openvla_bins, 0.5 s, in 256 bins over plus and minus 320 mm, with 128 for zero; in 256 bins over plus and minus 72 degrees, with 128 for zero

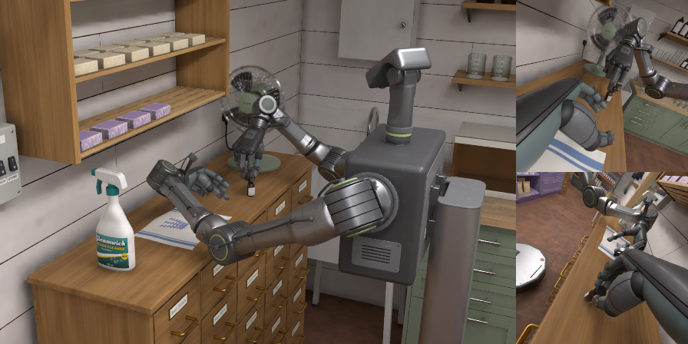R -21 12 2202, -2 95 32, -49 27 -83, 18, tips 18 38 148, 28 72 149, 7 74 149, -12 51 67, -26 50 61. L -109 61 2047, 80 50 33, 11 41 -90, 50, tips 18 -22 148, 28 -89 149, 7 -90 149, -12 -48 79, -26 -47 71. Camera 814, 2 -94 -33

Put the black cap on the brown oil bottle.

128 129 128 128 128 128 6 128 128 128 128 128 128 128 128 128 128 128 128 128 128 128 128 128 128 128 128 128 112 128 128 128 128 128 128 128 128 128 128 128 128 128 128 128
